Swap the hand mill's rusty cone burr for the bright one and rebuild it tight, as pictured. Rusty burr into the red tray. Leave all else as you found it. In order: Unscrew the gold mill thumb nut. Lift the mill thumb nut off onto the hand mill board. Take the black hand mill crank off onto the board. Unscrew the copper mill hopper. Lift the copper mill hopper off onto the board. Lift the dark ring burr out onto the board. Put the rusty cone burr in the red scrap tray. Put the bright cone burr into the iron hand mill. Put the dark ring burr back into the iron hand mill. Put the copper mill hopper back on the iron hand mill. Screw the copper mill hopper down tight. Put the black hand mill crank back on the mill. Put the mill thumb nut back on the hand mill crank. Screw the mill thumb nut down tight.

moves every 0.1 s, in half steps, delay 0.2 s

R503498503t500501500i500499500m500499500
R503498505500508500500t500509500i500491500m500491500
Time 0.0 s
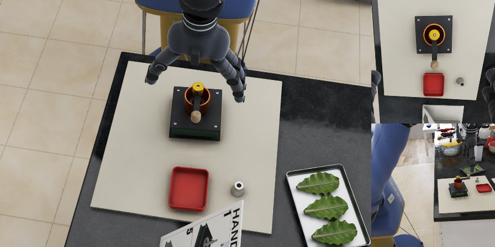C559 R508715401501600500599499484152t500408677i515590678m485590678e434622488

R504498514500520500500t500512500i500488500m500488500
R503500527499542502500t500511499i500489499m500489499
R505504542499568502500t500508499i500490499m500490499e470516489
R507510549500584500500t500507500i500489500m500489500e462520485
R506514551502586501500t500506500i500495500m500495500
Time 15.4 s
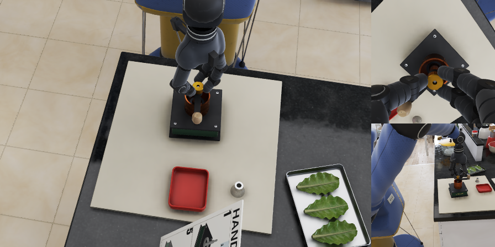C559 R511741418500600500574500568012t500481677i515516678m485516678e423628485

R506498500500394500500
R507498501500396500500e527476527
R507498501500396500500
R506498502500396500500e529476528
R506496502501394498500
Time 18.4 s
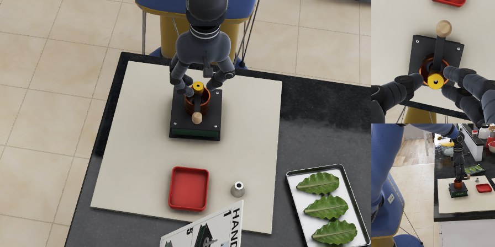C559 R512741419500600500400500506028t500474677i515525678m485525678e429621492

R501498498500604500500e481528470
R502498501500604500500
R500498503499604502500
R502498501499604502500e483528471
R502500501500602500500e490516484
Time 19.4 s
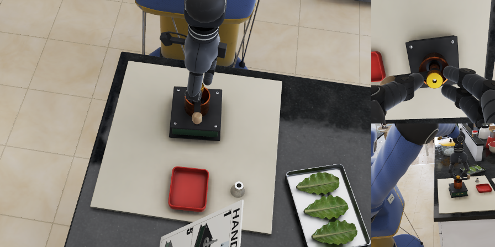C559 R511741418500600500534500594027t500474677i515524679m485524678e420632480

R500498503500598500500
R502498504499600502500e487524478
R503498505499600502500
R503498505499600502500e490522481
R505498504498598499500
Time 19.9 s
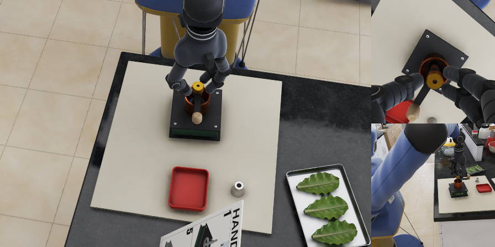C559 R511741418500600500595500531027t500474677i515524679m485524678e416639475

R503500503498598499500e490524481
R505498504500594500500
R505498504500590500500e501502498
R505498504500566500500e505484512
R502496504500532500500
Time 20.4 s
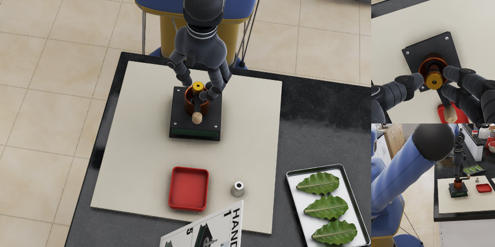C559 R511741419500600500584500445027t500474677i515524679m485524678e414644470

hold
hold
hold
hold
R505498504t500506500i500494500m500494500e505494507
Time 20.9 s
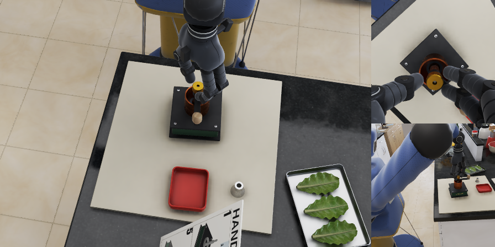C559 R511741419500600500563500423027t500474677i515524679m485524678e414642472

R503500503499498502500e506486511
Rt500506500i500494500m500494500e505490507
R503498500500494500500t500502500i500494500m500494500
R503498500500470500500t500500499i500494499m500499499
R502498501500444500500i500497499e505490510
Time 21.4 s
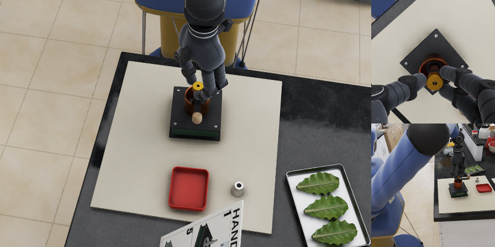C559 R511741419500600500564500423018t500479677i515519679m485520679e416640474

R502498501500422500500t500507497i500497498m500496498
R502496501502408501500t500511497i500495498m500493498e510480516
R501498498502402501500t500514496i500492497m500490497
R504496498500400500500i500491497e514478520
R504496498500400500500
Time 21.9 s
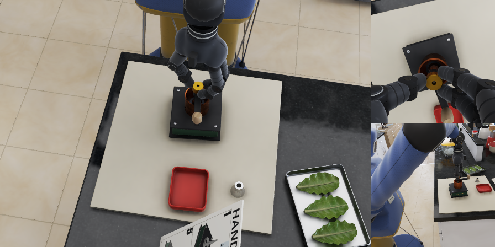C559 R511741419500600500594500467014t500480676i515516678m485517678e417636476

R504498498500398500500e516476522
R504496498502400501500
R504496498502400501500e518476522
R507498498501400498500
R507498498501396498500e519478524
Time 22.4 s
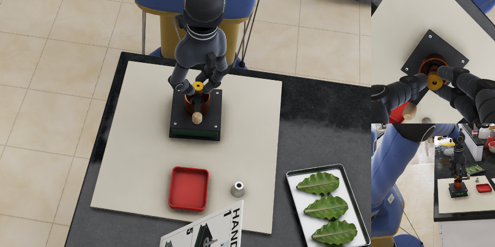C559 R511741418499600500583501556012t500481677i515515678m485516678e422630482

R507498498500394500500
R509498502500396500500
R509496502500394500500e523474525
R507498501500394500500e527472529
R509496502500396500500
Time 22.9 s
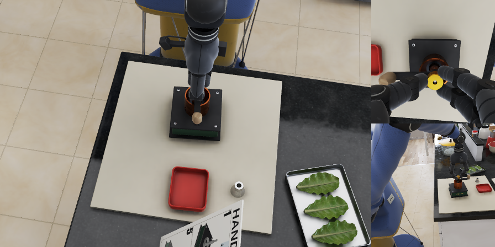C559 R511741418499600500504500600012t500482677i515516678m485516678e427623489

R507498504500396500500
R507498504501394498500i500489496e527478529
R506496505501394498500e532476531
R506496505500396500500e530478529
R505498504500394500500e529480528
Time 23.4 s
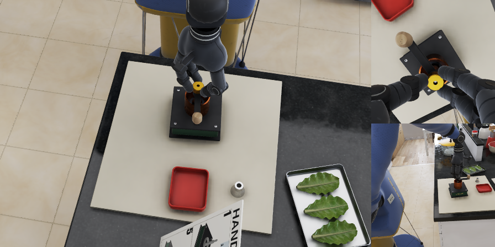C559 R512741418500600500420500560012t500482676i515517679m485517678e435616497

R503498505500394500500
R503496505501394498500
R502498504501396498500e534484528
R502498504500394500500
R502496504500396500500
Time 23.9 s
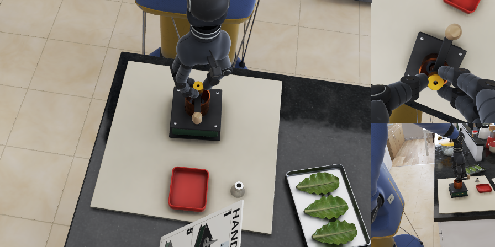C559 R512741419500600500405500468012t500482676i515516678m485517678e444611505

R503496503500414500500
R502498501500454500500
hold
hold
R504498501500504500500t500508497i500492497m500493498
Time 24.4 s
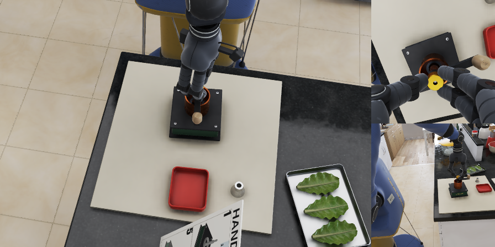C559 R512741419500600499455499411012t500482676i515516678m485517678e453607512

R504498501500510500500t500503499i500497499m500497499e485506484
R504498501500534500500t500499500i500501500m500501500
R504498501500562500500t500498500i500502500m500502500
R506498500500586500500t500497500i500503500m500503500
R506498500500598500500t500496500i500504500m500503500
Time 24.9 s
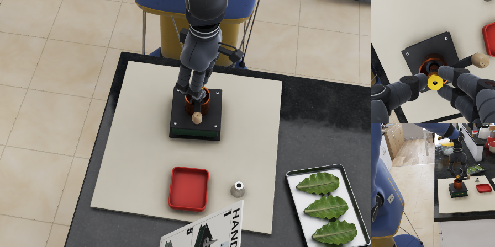C559 R512741419500600500446500416014t500481677i515517679m485518678e450608510

R503498500499602502500t500495500i500508500m500504499e464520468
R502498501499604502500m500504499
R504496501499606502500i500504500m500502500e467522468
R503498500500606500500
R501498498500604500500i500499500m500499500e471524466
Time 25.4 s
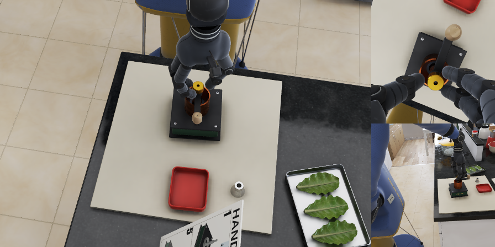C559 R512741419500600500401500487026t500475677i515524679m485524678e440613502

R501498498499604502500
R503498500499604502500
R503498500499604502500e472526468
R500498500499604502500
R500496503499604502500
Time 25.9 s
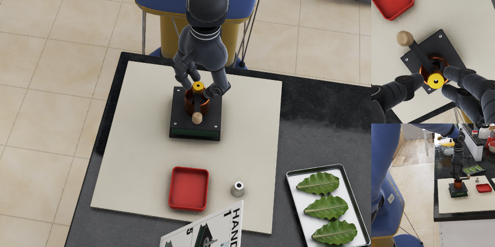C559 R512741418500600500433500574027t500475677i515524679m485524678e432619494

R500498503500604500500e474526472
R500498503500604500500
R500498503499602502500
R500498503499602502500e481526473
R500498503499604502500
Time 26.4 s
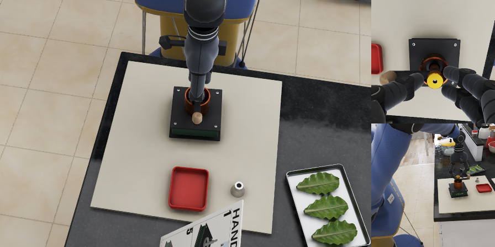C559 R511741418500600500522500597027t500475677i515524679m485524678e425626487

R502496504500602500500
R502498504500600500500e483526474
R502498504500600500500
R505498504499600502500e487524478
R503498503499600502500
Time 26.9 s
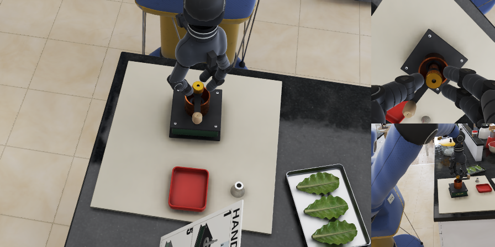C559 R511740418500600500592500540027t500475677i515524679m485524678e419632480

R502498504499600502500e489524479
R502498504498600499500
R505498504498598499500e489524479
R505498504500580500500
R506498502500544500500
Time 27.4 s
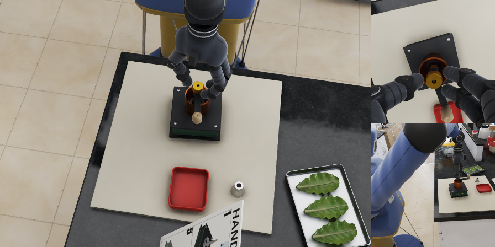C559 R511740419500600499587500451027t500475677i515524679m485524678e416639475

R503498503
hold
hold
Rt500505500i500494500m500495500e508490507
Re511484512
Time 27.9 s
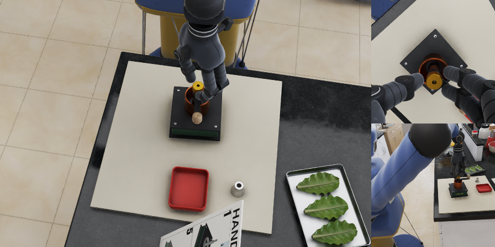C559 R511740419500600500563500423027t500475677i515524679m485524678e415641473

R503496503502498501500t500505500i500494500m500495500e509486511
R502496501502492501500t500501500i500494500m500495500
R503498500500470500500i500494500m500495500
R501498498500446500500i500494500m500499500
R500498500500422500500i500493499e507484514
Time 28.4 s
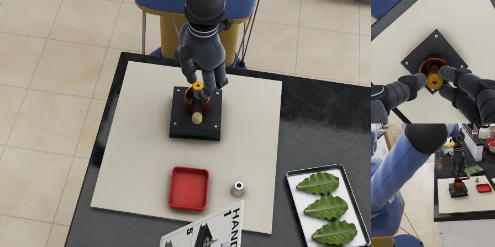C559 R511740419500600500565501424017t500479677i515518679m485519678e417638475

R502498501500408500500t500504498i500496498m500498499
R502498501500402500500t500508497i500493497m500493498e511478521
R501498498500400500500t500513496i500491496m500490497
R501496498500400500500t500513496i500490496m500491497e516476522
R501496498502398501500
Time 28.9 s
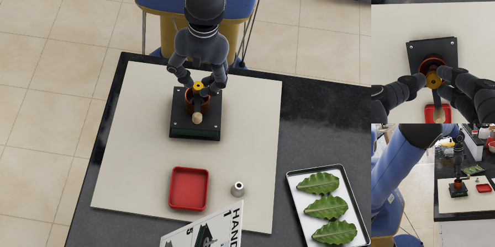C559 R511740419500600500599500485014t500479676i515515679m485516678e419634479

R503496497500398500500i500489495e520476520
R505496497500400500500t500511496
R504496498500400500500i500488495e520478523
R505496497500396500500
R507496498500394500500e524476527
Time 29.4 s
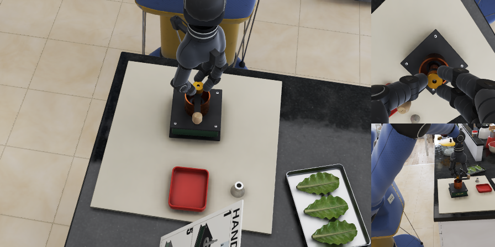C559 R511740418500600500572500569012t500481677i515515679m485516678e423627485

R506496500500396500500
R507496501500394500500e527474527
R507496501500394500500
R507496501500394500500e532476528
R507496501500394500500
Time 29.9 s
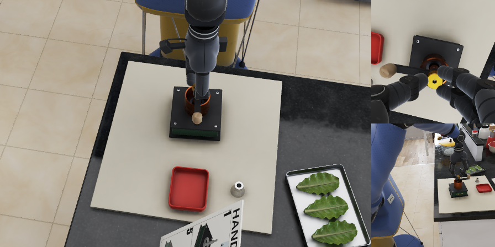C559 R511740418500600500485500599012t500481676i515515679m485516678e430621492

R506496502501394498500e532478528
R506496502501394498500
R507496504500396500500
R505496504500396500500e535480530
R505496504500394500500
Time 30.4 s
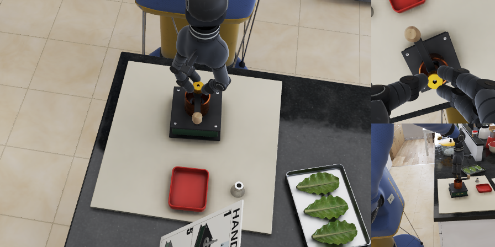C559 R512740418500600500410500543012t500481676i515516679m485516678e438614500

R505494504500394500500
R502494504501394498500e537482530
R502494504501396498500
R502494504500396500500
R502496504500414500500
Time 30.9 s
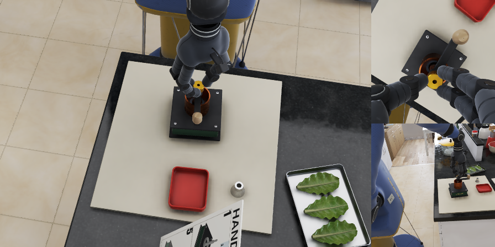C559 R512740419500600500413500450012t500481676i515515679m485516678e448609509

R502496501500454500500
R502498501
hold
hold
R503486503
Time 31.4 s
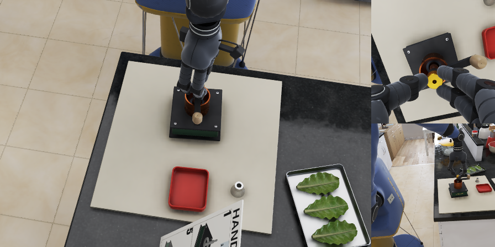C559 R512739419500600500456500410012t500481676i515515679m485516678e454606514

R506476505500504500500e483502498
R514476523500522500500e454508486
R525490544500546500500e430518468
R536518561500566500500e415538436
R543542572499578502500e410560405
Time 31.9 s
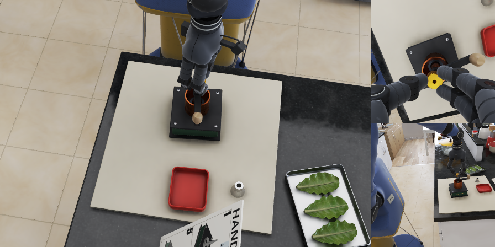C559 R513736421500600500450500414012t500481676i515515679m485516678e449607514

R541564571500582503500e434564402
R536574561500582500500e469554417
R532584552500582500500e490546427
R522588538500582500500e497548428
R516586525500578500500e494558422
